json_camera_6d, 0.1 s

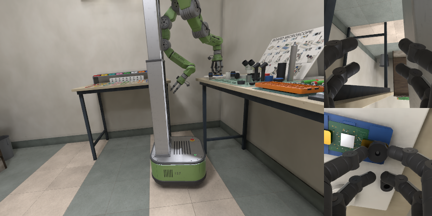R 500 -331 1368, 9 96 26, -31 -22 93, 21, tips 18 -18 147, 18 19 146, -18 11 144, -18 -11 144. L 106 -167 1416, -59 73 34, -20 27 -94, 49, tips 18 33 147, 18 -33 146, -18 -33 146, -18 33 146. Base. Camera 943, -8 -96 -26
{"right": {"position": [0.500, -0.331, 1.368], "rotation": [-0.946, 0.160, -0.280, -0.311, -0.217, 0.925], "gripper": 0.021, "thumb": [0.018, -0.018, 0.147], "index": [0.018, 0.019, 0.146], "middle": [-0.018, 0.011, 0.144], "ring": [-0.018, -0.011, 0.144]}, "left": {"position": [0.106, -0.167, 1.416], "rotation": [0.780, 0.626, 0.011, -0.203, 0.269, -0.942], "gripper": 0.049, "thumb": [0.018, 0.033, 0.147], "index": [0.018, -0.033, 0.146], "middle": [-0.018, -0.033, 0.146], "ring": [-0.018, 0.033, 0.146]}, "base": [0.000, 0.000, 0.000]}

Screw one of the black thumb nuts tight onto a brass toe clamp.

{"right": {"position": [0.501, -0.329, 1.360], "rotation": [-0.982, 0.038, 0.187, 0.170, -0.264, 0.949], "gripper": 0.006, "thumb": [0.018, -0.012, 0.145], "index": [0.018, 0.011, 0.144], "middle": [-0.018, 0.011, 0.145], "ring": [-0.018, -0.011, 0.144]}, "left": {"position": [0.106, -0.167, 1.415], "rotation": [0.781, 0.625, 0.011, -0.203, 0.270, -0.941], "gripper": 0.050, "thumb": [0.018, 0.033, 0.147], "index": [0.018, -0.034, 0.147], "middle": [-0.018, -0.034, 0.147], "ring": [-0.018, 0.032, 0.147]}, "base": [0.000, 0.000, 0.000]}
